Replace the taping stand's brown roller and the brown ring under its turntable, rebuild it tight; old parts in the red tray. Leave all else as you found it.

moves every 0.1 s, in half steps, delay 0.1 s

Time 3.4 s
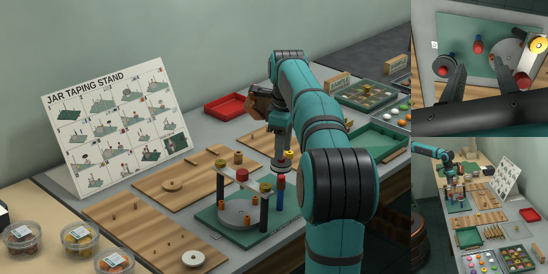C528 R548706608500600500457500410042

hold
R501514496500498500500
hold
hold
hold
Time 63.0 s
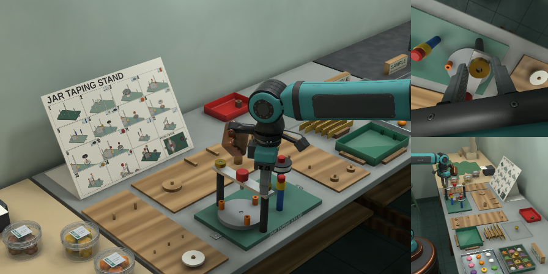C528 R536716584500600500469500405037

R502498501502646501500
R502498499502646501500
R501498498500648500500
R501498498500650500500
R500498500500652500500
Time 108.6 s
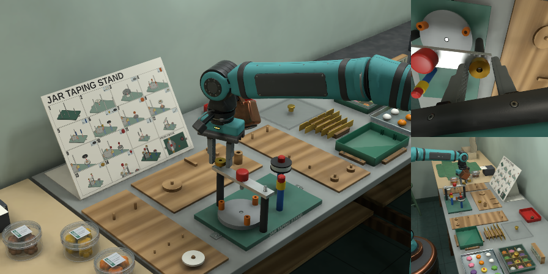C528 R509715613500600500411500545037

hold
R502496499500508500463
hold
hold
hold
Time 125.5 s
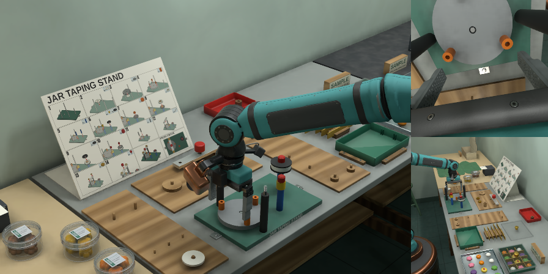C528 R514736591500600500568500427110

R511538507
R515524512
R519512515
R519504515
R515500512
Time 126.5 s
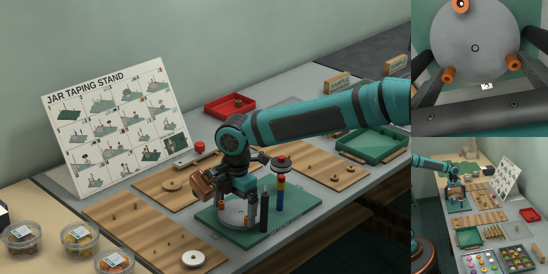C528 R518742594500600500568500427110

hold
R502498501500500500500
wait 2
R502484499500500500494
R502468499
R501454498
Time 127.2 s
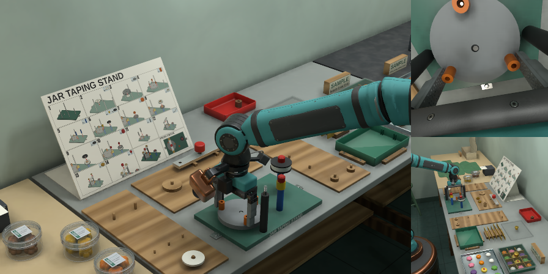C528 R518742594500600500569500427105

R495450495
R481458480500500500504
R464470465
R450482449
R437490441
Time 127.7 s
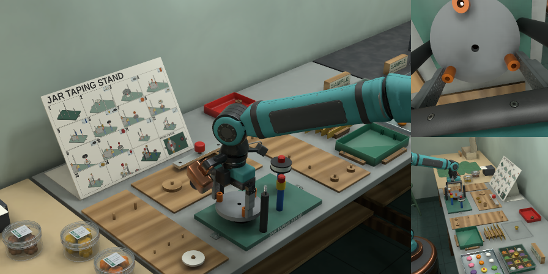C528 R516735593500600500569500427105

R429496439
R423498448
R415498479
R409498515
R406496555
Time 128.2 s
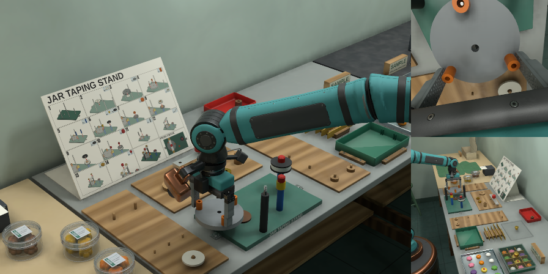C528 R501734582500600500569500427105

R408496581
R414496597
R420498605
R430498612
R441498619
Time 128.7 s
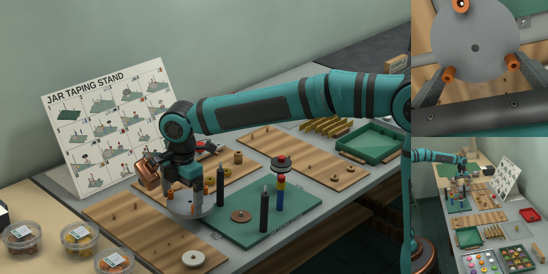C528 R485734594500600499569499427105

R455496627
R467496630
R475496630
R482500621
R487512594
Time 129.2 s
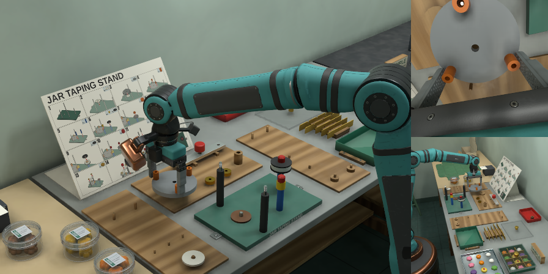C528 R473734620500600499569499427105

R493524562
R497522532
R501512513
hold
hold
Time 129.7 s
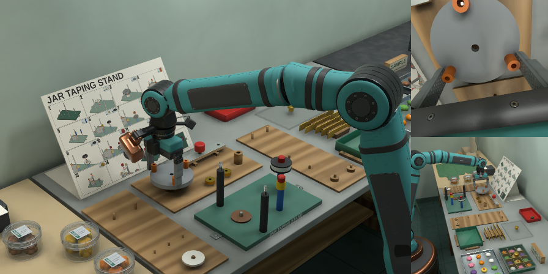C528 R471737633500600499569500427105

hold
hold
hold
R501506498
R501516498
R501524498
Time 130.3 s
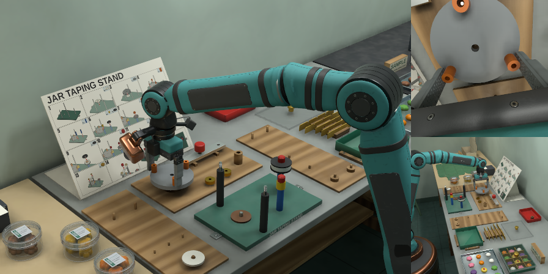C528 R471738633500600500569500427105

R502526501
R502518501
hold
hold
hold
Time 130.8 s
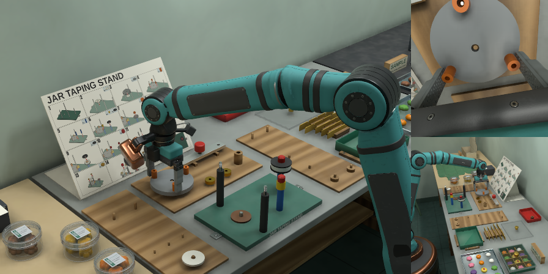C528 R471742633500600500569500427105

R502498499500500500510
hold
hold
hold
hold
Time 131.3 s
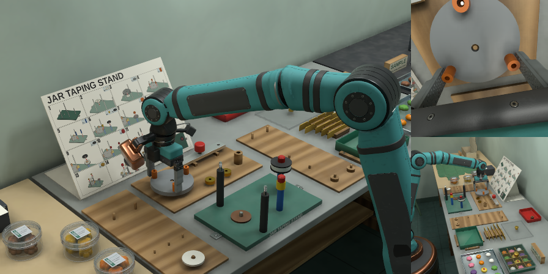C528 R471742633500600500569500427105

hold
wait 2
R489496489
R477490479
R476470475
R483446477500502500500
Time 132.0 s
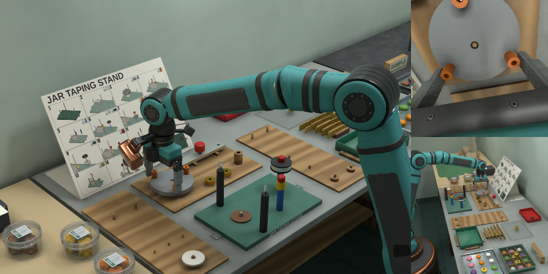C528 R470742632500600500569500427110

R513432466500508500500
R544430452500514500500
R579450424500520500500
R605470404500522500460
R619488389500524500460
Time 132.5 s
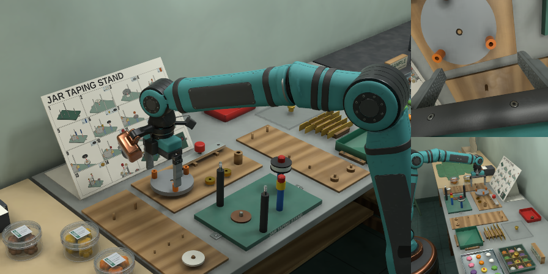C528 R473732624500600500564500423110

R627496383500524500466
R630498382500524500500
R629500384500524500500
R628500402500524500500
R626500426500524500500
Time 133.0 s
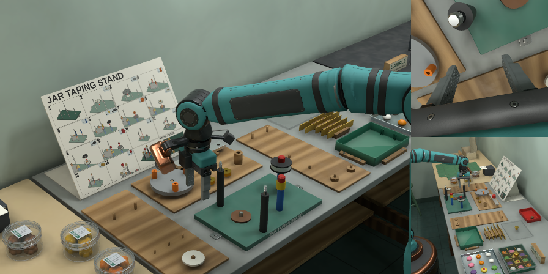C528 R497731602500600500551500414066

R618502470498524499500
R605504510498520499500
R581524530498516499500
R556544532
R532564521501506498500
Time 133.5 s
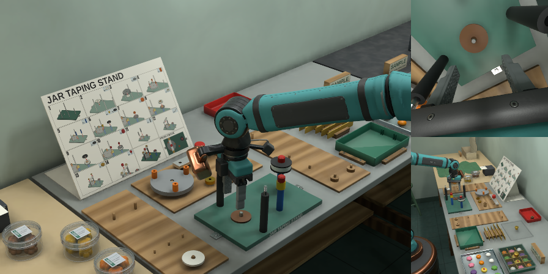C528 R517731595500600500539500408066

R516570511
R507564504
R502552501
R502534499
R501518498499500502460
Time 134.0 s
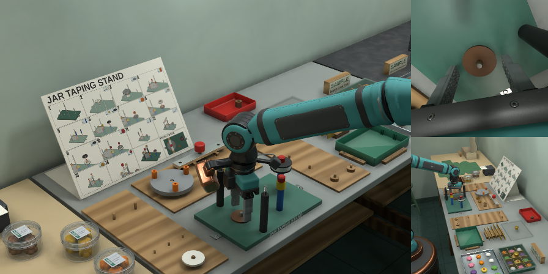C528 R522744599500600500535500406066

R502508499499500502460
R502502501500500500460
R502500501500500500490
R500500500500500500490
R500500500500500500490
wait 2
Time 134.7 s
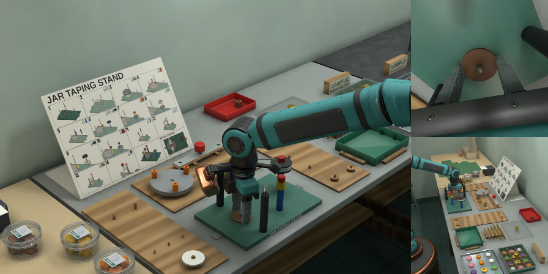C528 R522747599500600500535500406049

hold
R502500499
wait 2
R502478499
R502456499
R500436500
R502426499
R500424500
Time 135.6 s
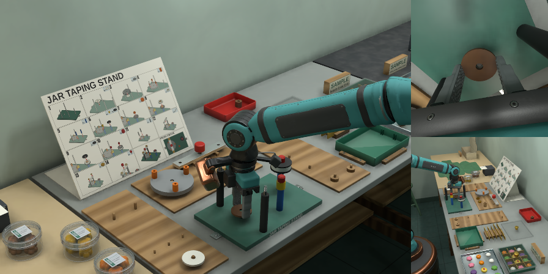C528 R522741599500600500535500406049

R502422499
R500410500500496500500
R501396502500490500500
R502380523500484500500
R502378552500482500500
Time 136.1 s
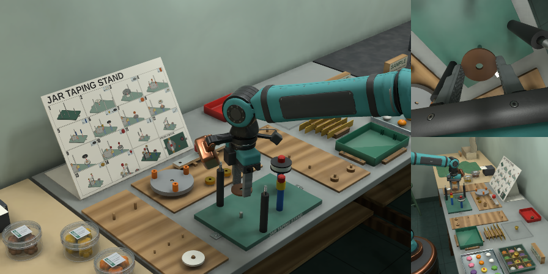C528 R522724599500600500538500407049

R501408596500480500500
R501444633500480500500
R501476658500480500500
R501492670502480501500
R502498675502480501500
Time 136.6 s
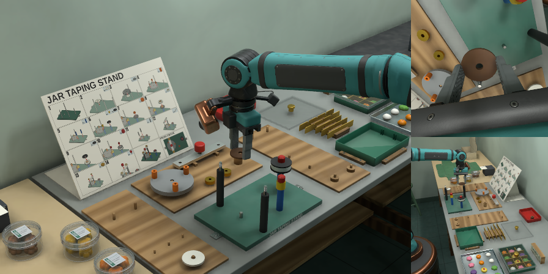C528 R522709620500600499550499413049

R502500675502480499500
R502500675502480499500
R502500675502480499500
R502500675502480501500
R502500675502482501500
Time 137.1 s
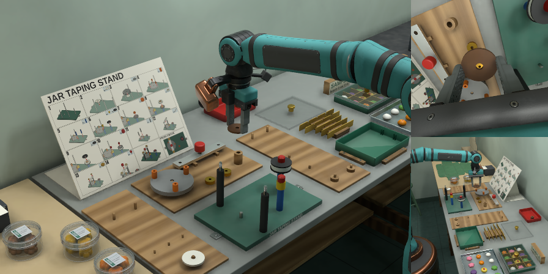C528 R521709651500600499560499420049

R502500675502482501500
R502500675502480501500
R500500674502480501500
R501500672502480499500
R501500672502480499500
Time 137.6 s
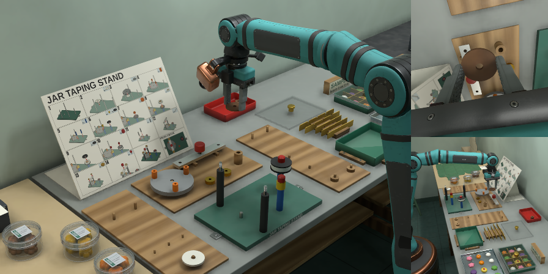C528 R521709688499600499571500430049

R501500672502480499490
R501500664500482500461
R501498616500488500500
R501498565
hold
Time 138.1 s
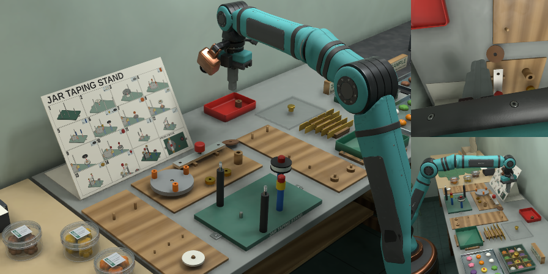C528 R521710719500600499579499439000

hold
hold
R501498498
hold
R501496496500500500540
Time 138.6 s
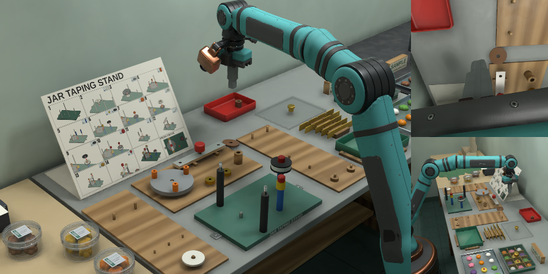C528 R521710721500600499579500439000

R501512482500500500540
R501534465500502500540
R502558440500502500540
R503578426502504501525
R505590422
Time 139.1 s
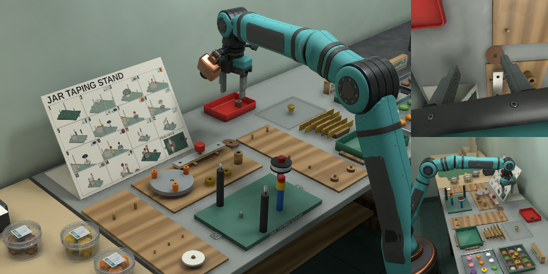C528 R521716715500600499579500438067

R505596429
R504590447500504500500
R501576465
R501552482
hold
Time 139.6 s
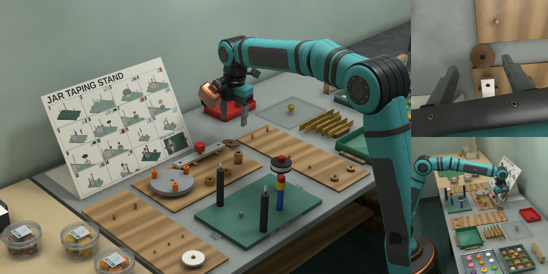C528 R522732705500600500577500437067

hold
R501500496
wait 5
R499496496
hold
hold
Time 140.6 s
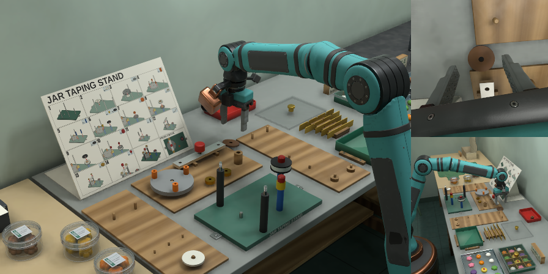C528 R522736704500600500577500436067

hold
R494520490
R488542484
R485558479
R488560484
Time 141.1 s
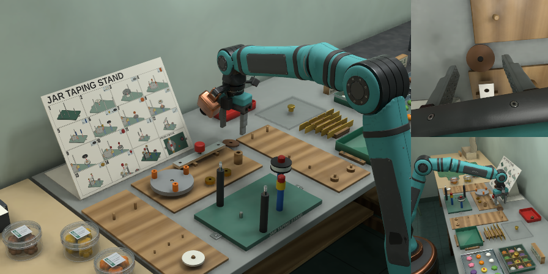C528 R521740702500600500577500436067

R493554488
R496546493
R499530496
R499516496
R501506498
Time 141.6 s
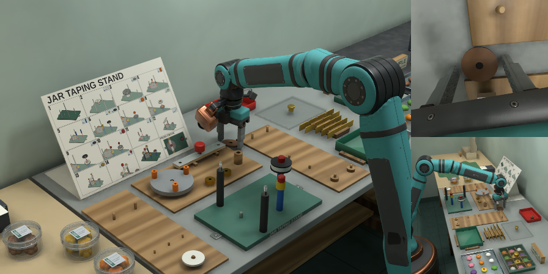C528 R519750701500600500577500436067

hold
hold
R501496498500500500460
R501496498500500500460
R501496498500500500460
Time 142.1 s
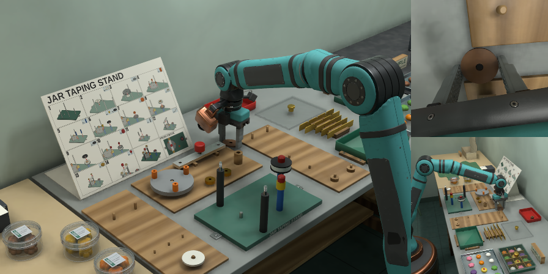C528 R519750701500600500577500436052

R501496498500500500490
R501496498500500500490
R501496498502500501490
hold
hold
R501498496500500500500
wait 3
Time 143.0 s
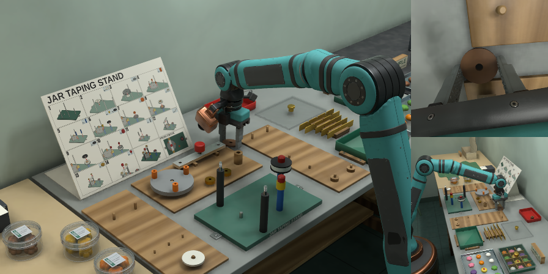C528 R519750701500600500577500436052

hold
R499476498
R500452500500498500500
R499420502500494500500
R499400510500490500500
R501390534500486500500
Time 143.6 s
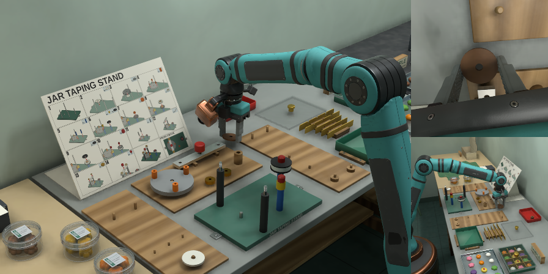C528 R519743701500600500578500438052

R501392565500482500500
R504418601500480500500
R503448625500480500500
R505476642501480498500
R505490649502482499500
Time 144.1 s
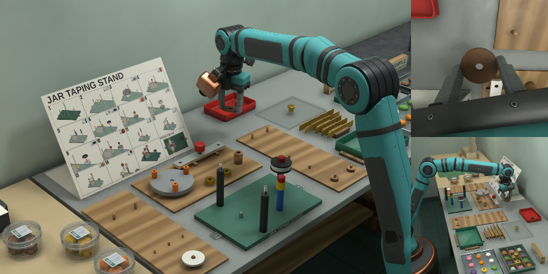C528 R519727714500600500585500447052

R505496650502482499500
R505498650502484501500
R505498649502486501500
R503500642
R504500621
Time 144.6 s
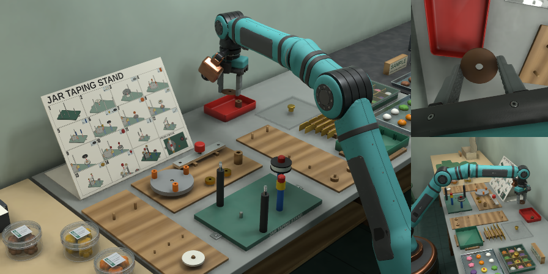C528 R520726747500600500591500458052

R501500594
R503498557
hold
R502496509500500500500
hold
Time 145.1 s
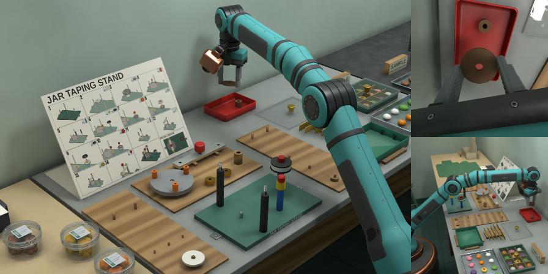C528 R520726762500600500591500459052

hold
hold
R493522488
R487548478
R483574472
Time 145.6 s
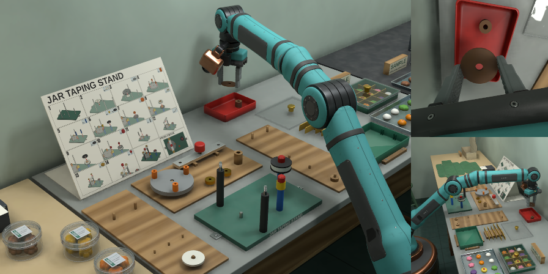C528 R520727762500600500591500459052

R485588473
R491586481
R495578486
R498562491
R499546496
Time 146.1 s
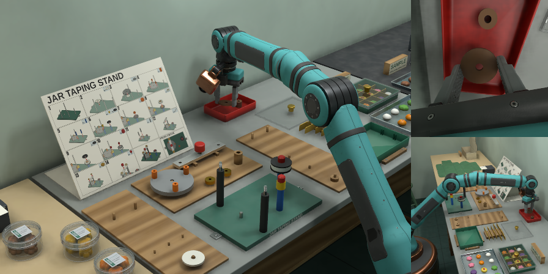C528 R517744758500600500591500459052

R501528498
hold
hold
hold
hold
R501496498500500500512
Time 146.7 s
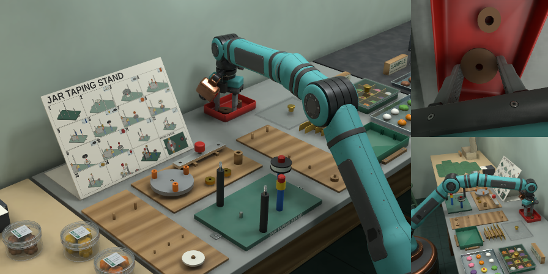C528 R517749758500600500591500459052

hold
hold
hold
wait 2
R501466498502504501500
R501434498502510501500
